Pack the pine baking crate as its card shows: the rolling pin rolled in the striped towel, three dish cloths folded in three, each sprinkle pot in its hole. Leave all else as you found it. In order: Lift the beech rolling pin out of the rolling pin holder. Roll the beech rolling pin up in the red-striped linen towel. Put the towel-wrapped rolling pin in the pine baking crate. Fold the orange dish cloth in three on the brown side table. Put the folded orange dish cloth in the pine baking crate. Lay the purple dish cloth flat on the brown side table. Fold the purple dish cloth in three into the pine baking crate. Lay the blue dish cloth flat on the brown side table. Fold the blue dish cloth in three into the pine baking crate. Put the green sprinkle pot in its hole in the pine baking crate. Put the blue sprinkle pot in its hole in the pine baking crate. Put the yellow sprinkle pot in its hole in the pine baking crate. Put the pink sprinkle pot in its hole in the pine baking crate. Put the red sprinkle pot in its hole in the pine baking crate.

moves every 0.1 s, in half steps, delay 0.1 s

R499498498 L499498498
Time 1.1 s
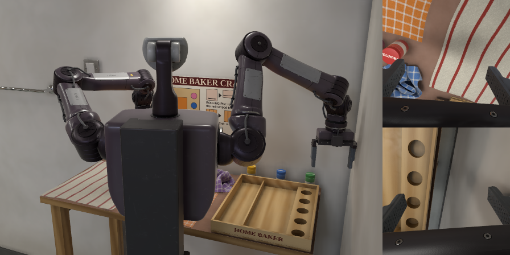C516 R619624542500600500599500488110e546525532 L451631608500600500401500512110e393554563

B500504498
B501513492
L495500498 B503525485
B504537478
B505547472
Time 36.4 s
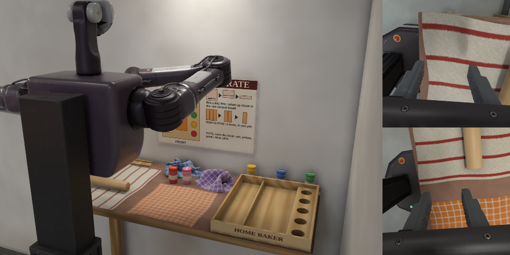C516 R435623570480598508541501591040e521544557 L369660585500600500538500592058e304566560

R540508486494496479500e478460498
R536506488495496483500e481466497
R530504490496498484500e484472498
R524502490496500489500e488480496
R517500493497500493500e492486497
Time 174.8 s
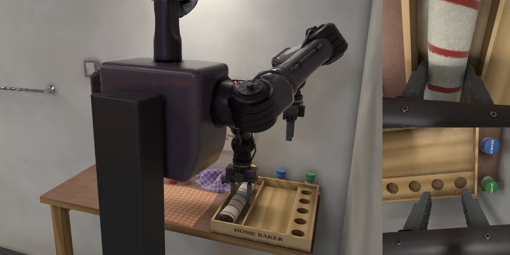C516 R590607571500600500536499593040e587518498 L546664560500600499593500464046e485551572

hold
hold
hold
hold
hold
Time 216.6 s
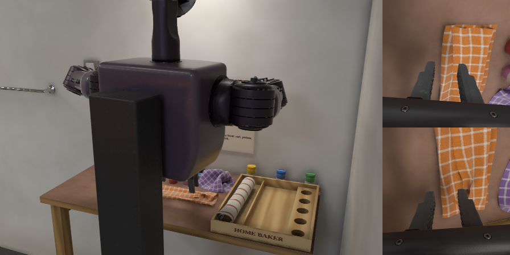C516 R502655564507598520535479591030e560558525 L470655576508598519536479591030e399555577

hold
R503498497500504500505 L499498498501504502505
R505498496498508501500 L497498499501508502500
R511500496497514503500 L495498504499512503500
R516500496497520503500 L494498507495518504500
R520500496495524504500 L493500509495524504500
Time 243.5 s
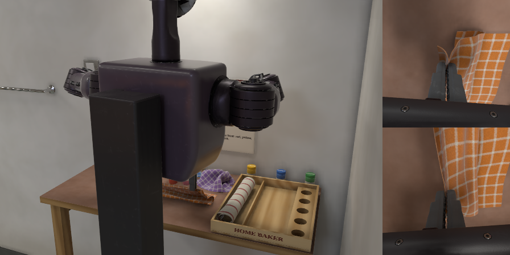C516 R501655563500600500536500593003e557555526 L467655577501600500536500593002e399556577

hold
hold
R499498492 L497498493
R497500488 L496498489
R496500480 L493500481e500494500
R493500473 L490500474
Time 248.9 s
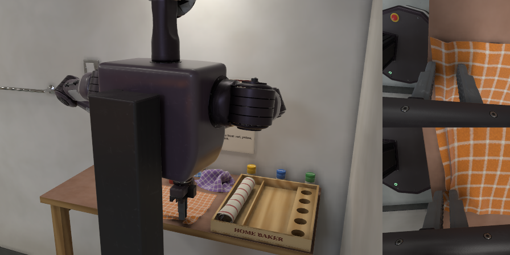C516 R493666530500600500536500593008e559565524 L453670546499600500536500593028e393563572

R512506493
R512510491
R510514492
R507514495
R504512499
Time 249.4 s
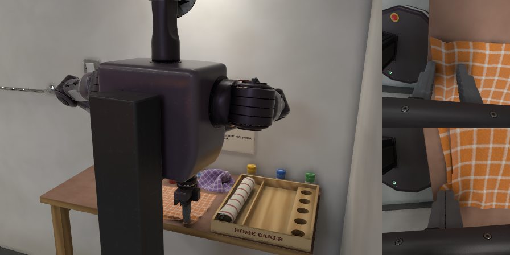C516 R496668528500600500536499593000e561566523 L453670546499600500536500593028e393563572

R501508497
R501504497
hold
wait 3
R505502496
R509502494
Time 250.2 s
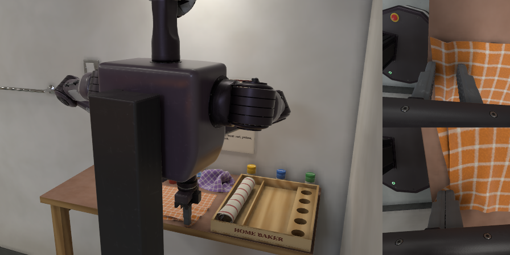C516 R496670528500600501536499593000e561567523 L453670546499600500536500593028e393563572

R514500492
R517502489
R515502490
R518502491
R518502491
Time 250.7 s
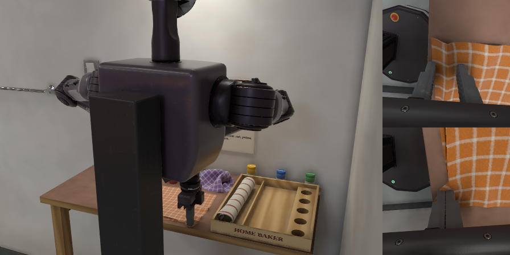C516 R499670527500600501536499593000e564567522 L453670546499600500536500593028e393563572

R515502490
R512502493
R509502494500500500500
R505502496
hold
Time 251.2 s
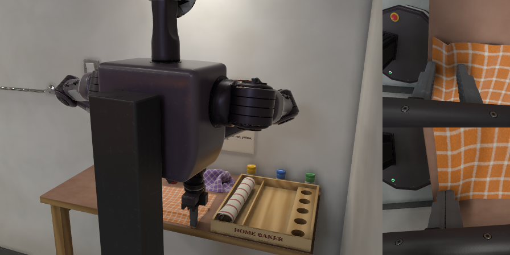C516 R502670525499600501536499593000e567566520 L453670546500600500536500593028e393563572

hold
R503496497499500498536 L499496498502500499508
R503490497 L501488497
R501482497 L502480499
R502476499 L503476501
R504480505497502499500 L502478506
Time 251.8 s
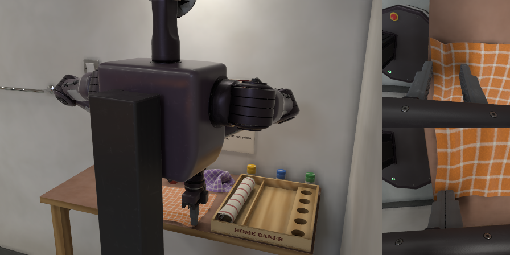C516 R502668525500600500536500593000e568565520 L454668546500600501536499593036e392562571

R504486511 L504484511500502500500
R504488520500500500500 L507490519
R507490527 L508492525
R508494536 L510492530
R509494539 L511492532
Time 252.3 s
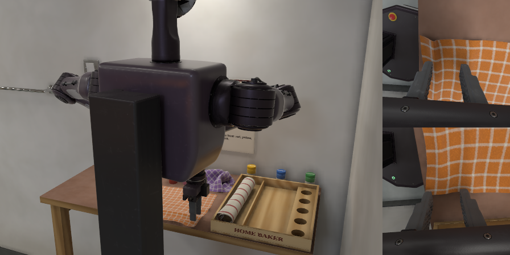C516 R503664530500600499537500593036e568562521 L455664551500600500537500593036e391560571

R511494543 L512494534
R511496543 L512496536
R510498541e493488505 L510496537
R509498539 L512498534
R509498537 L512498536
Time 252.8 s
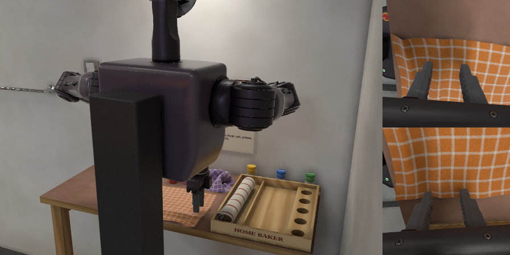C516 R506663542500600499537501593036e568560521 L458662561500600500537500593036e393559572

R509500537 L512500536
R511502539 L514502535
R511504539 L515502537
R510506537 L512504536e516496513
R509506533 L512506534e516496513
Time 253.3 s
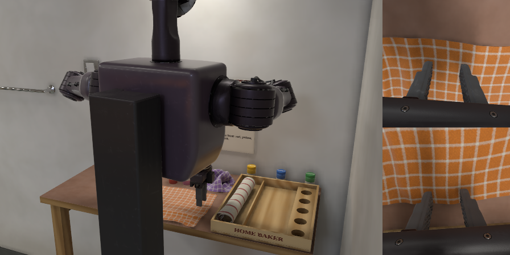C516 R509663554500600499537501593036e565559522 L462663572500600500537500593036e396559575

R509508529 L512506530e518500512
R509510522 L509510522
R507514517 L507514517
R504516511 L506516509
R503516503 L503516503
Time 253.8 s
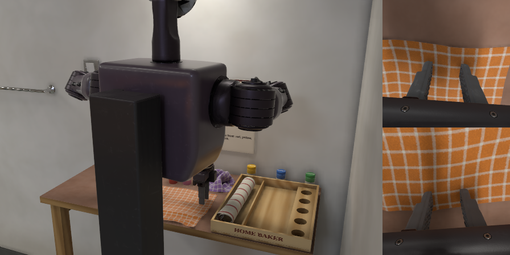C516 R512667562500600499537501593036e563561523 L465666580500600500537500593036e400559577

R502510499 L501510502
R501504497 L501504497
L501500497
hold
hold
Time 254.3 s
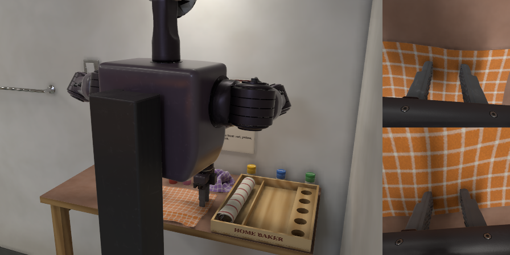C516 R512669563500600499537500593036e562562523 L465669581500600500537500593036e402561578

hold
R501502497 L499500498
R501504497 L501502497
R499504498 L501504497
R499504498 L501504497
hold
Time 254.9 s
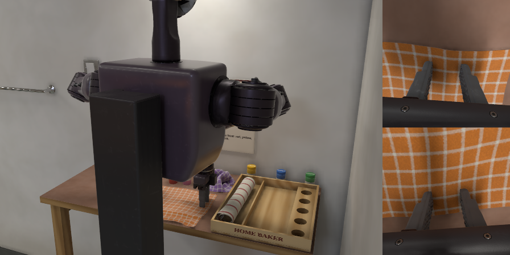C516 R512670563501600499537500593036e562563524 L465670581500600501537499593036e402561578

L499500498
L499502498
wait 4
L501504497
hold
hold
R501502497500500500495 L499502498500500500495
hold
R499504498
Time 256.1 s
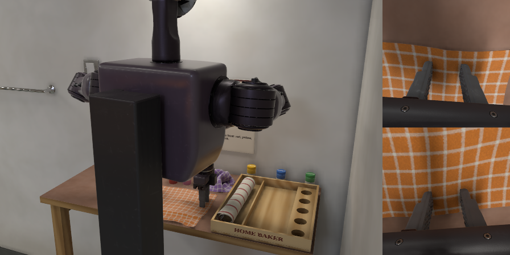C516 R512670563501600500537500593036e561563524 L465670581500600500537500593036e402561578

L499502496500500500495
L500502496500500500495
R501502497501500502495 L501502497500500500495
L501504497500500500495
R500504496500500500495 L501502497500500500495
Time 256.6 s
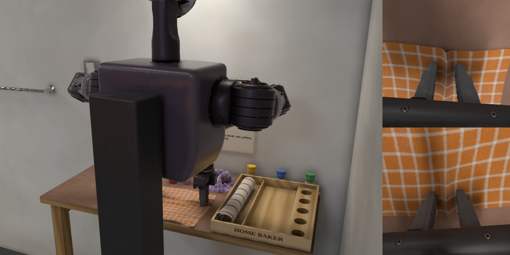C516 R512670563500600500537500593026e562563523 L465670581500600500537500593022e402561578

L499502496500500500495
R501504497500500500495 L499502496500500500495
L499504496500500500495
R501504497500500500495 L501504497500500500495
hold
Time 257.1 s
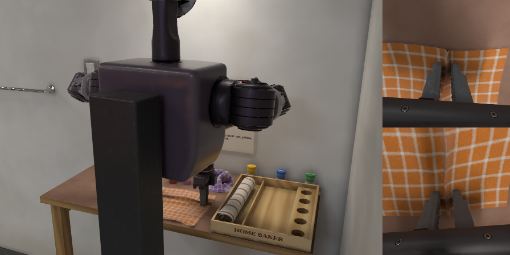C516 R512670563500600500537500593012e562563524 L465670581500600500537500593009e402561578

R500504496500500500496 L501502497500500500497
hold
R503504497500500500497 L499504496500500500497
hold
hold
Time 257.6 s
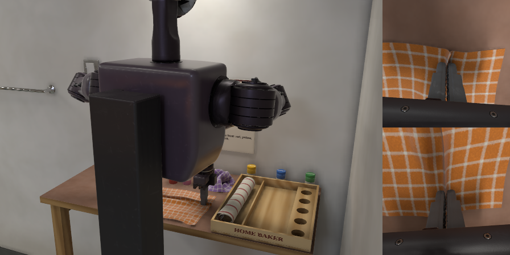C516 R512670563500600500537500593002e561563524 L465670581500600500537500593002e402561578

L499504496500500500504
R501504497500500500497
hold
hold
R502504495500500500504
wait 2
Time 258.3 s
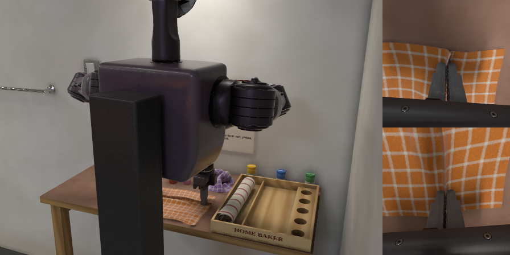C516 R512670563500600500537500593002e562563523 L465670581500600500537500593002e402561578

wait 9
R502498495 L499500496
R502490495 L498492494
R500478494 L499478492
R498464490 L499464492
R498454490 L498454490
R499450492 L496450491
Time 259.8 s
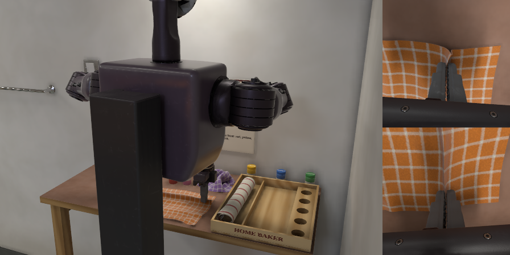C516 R512665562500600500537500593002e564560523 L465666581500600500537500593002e400560577

R500450494498500501500 L497450493
R500450494 L499450496
R500450496 L499448498
R501450497e503466501 L500448496
R501450497e498454501 L501450497
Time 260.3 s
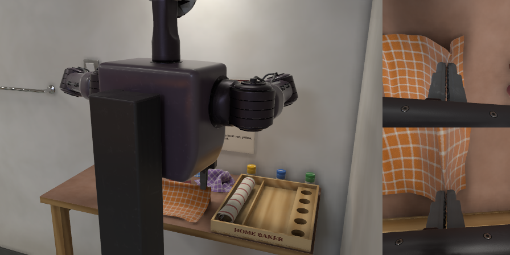C516 R511651561500600499537501593002e567553522 L464652579500600500537499593002e396555575

R502448499e494448500 L502450499
R502448499e499458498 L501448497e496480501
R502448499e499460496 L500448500e500474500
R503448501e492450497 L503448501e501474497
R502452499e493456494 L503450501e501476502
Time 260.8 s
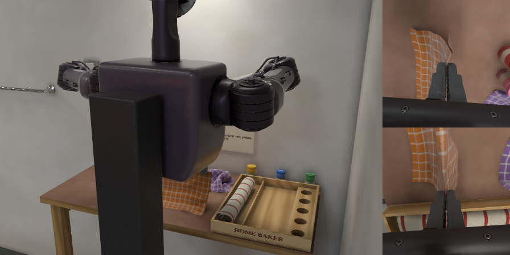C516 R512637562500600499537501593002e567540522 L464637580500600500537499593002e394550574

R501450502e498468494 L501450502e504474499
R503450501500504500500e495464493 L503450503498502501500e504474500
R503452501500506500500e492456490 L505450507498506501500e507466501
R503452501500506500500e492462490 L506452510500508500500e509460501
R503452503500508500500e492462490 L508452514502508499500e513458499
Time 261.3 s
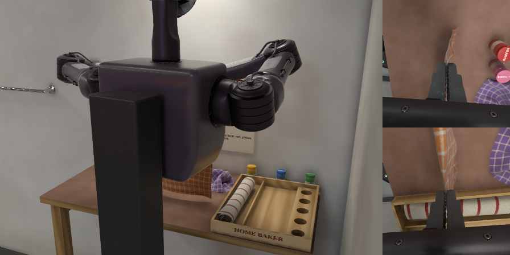C516 R512623563500600499539501592002e566528519 L465624581500600499539500592002e394542573

R505454502500508500500e489460489 L510454515501508502500e514460503
R505458502500506500500e492468490 L510458515500506500500e516464502
R503464503500506500500e495480493 L510464513500506500500e513470501
R503474501 L506474510e513478501
R502486499500502500500 L504484505500502500500e509488501
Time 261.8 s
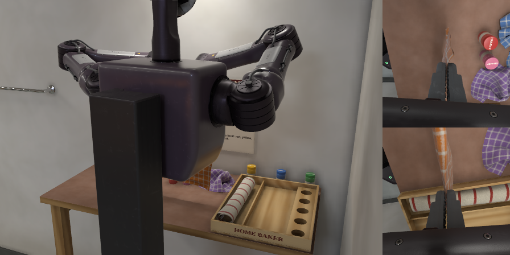C516 R513611564500600499545501589002e565519516 L467612586500600500545500589002e396532573

L503492501
hold
R500498496
hold
hold
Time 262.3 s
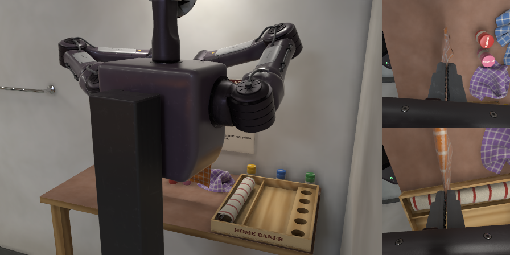C516 R513610565500600499546501589002e565518515 L468610587500600500546500589002e397530573

hold
B500501497
B500503487
B500506475
B500510463
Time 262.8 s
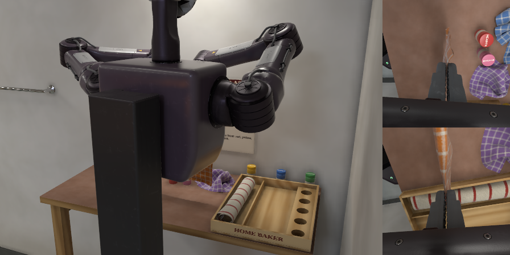C516 R514610564500600499547501588002e565518514 L469610588500600500547500588002e398530574

B500512452
B500514443
B500516436
B500518431
B501519427
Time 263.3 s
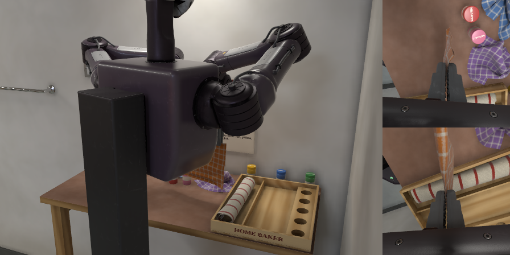C516 R526610559500600499563501578002e566518501 L487610591500600500563500577002e414530591

B501519425
B500518426
B500518430
B501517435
B501514442
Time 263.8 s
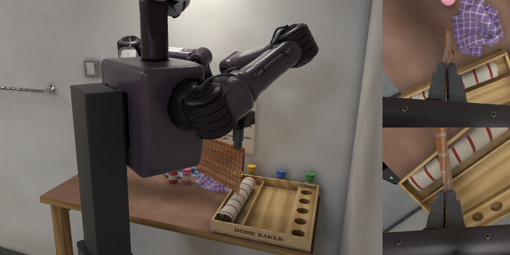C516 R541610548499600499582501557002e563518481 L512610590500600500583500556002e443530611

B500512451
B500510462
B500507473
B500503485
hold
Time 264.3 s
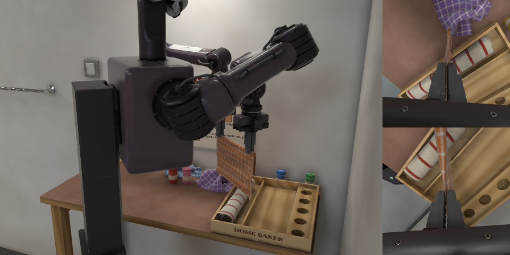C516 R549610540499600500591501542002e559518469 L528610586500600500591500541002e463530618

hold
hold
hold
hold
hold
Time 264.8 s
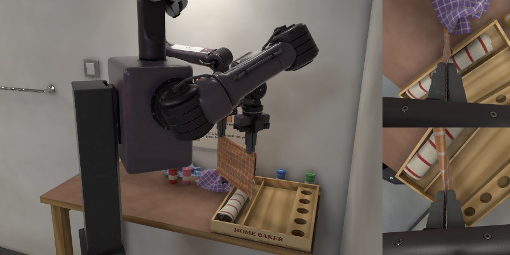C516 R549610539499600500591501541002e559518468 L528610585500600500591500541002e464530618

hold
R500498494500502500500 L503498497500502500500
R499498492500506500500 L509496496500506500500e513486495
R500498489500510500500 L517496495500510500500e520476492
R503496486500514500500e500490494 L526496496502514499500e528476489
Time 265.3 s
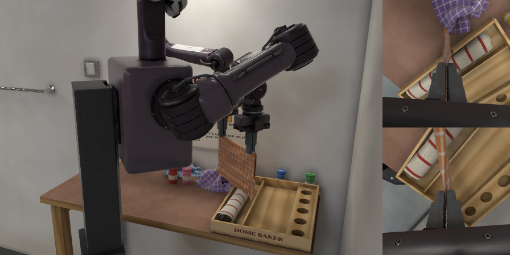C516 R549610539499600499592501539002e559518468 L529610585500600499592500539002e465529618

R502496484502518499500e494484491 L533496497502518499500
R502498484502520499500e500492489 L537496496500520500500
R502498484500520500500 L537496496500520500500
R502498484500522500500 L537496496502520499500
R503498486500522500500 L538498493502522499500
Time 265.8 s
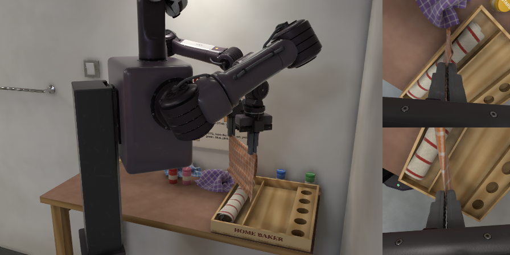C516 R550609535500600500597500523002e559516465 L539609585500600500597501523002e474524615

R503498486500520500500 L537498491500522500500
R501498487499520498500 L536498492499520498500
R502500488499520498500 L536498492501520497500
R503502490500520500500 L535500490502520499500
R503504490500520500500e499494496 L537502490500520500500
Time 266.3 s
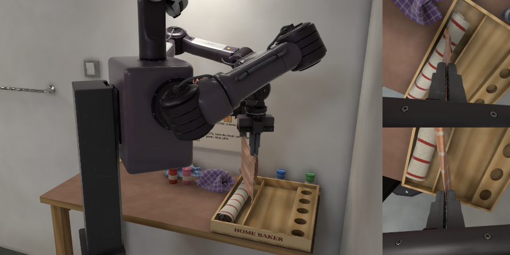C516 R551609533500600500600500503002e561517462 L550609583500600500600500502002e483521611

R503506490500520500500e493486499 L536506488500520500500
R501508491500520500500e497496499 L534510488500520500500
R501512491500520500500e506508498 L536512488500518500500
R501516493500520500500e508514499 L536514488500518500500
R501518493500520500500e507514501 L536516488501520497500
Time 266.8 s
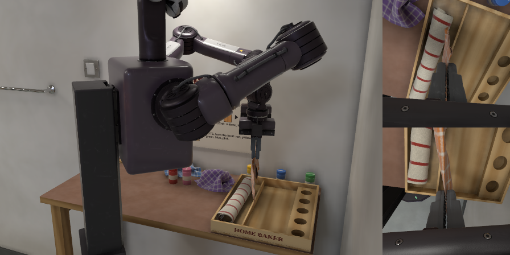C516 R552612531500600500599500483002e561517461 L560612580499600500599501484002e494521605

R501518493500518500500 L534518488501520497500
R502518495502516499500 L530518488500518500500
R500516496502516499500 L525516488500514500500
R498510494500510500500 L518510491501510497500
R499506496500506500500 L510504494502506499500
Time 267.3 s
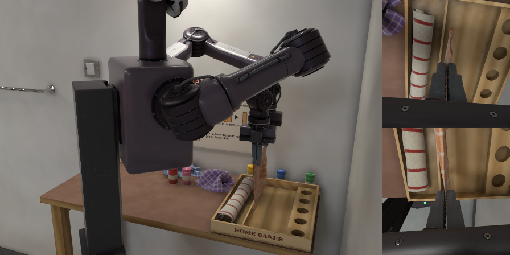C516 R553617530500600500594500466002e563521461 L570617578499600500594500467002e503522600

L503500497500504500500
hold
hold
hold
hold
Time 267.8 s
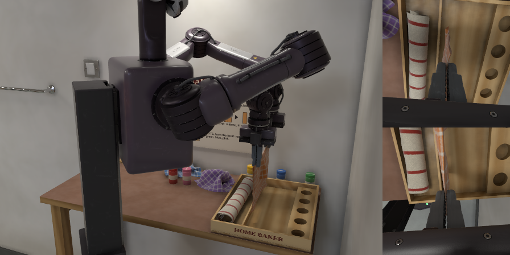C516 R553618530500600500593500464002e563521461 L571618577500600500593500464002e504523599

hold
hold
hold
hold
hold
R496502495 L497502497
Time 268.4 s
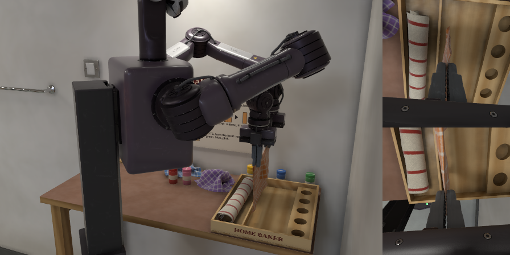C516 R553618530500600500593500464002e563521461 L571618577500600500593500464002e504523599

R494504496 L495504498
R494510496 L493510499
R491514495 L492514497
R493518494 L494518496
R495522493 L494520496
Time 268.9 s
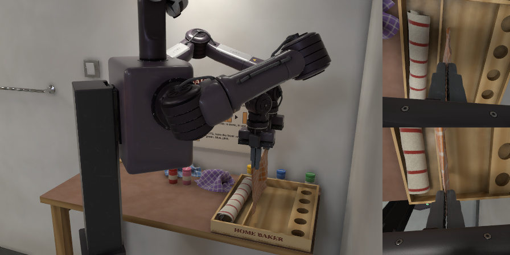C516 R552620530500600500593500464002e564523462 L570620577500600500593500464002e504524600

R498522494 L497522497502500499500
R500522496 L501522497
R504522494 L505522496
R508522493 L509522494
R510520492 L510518494
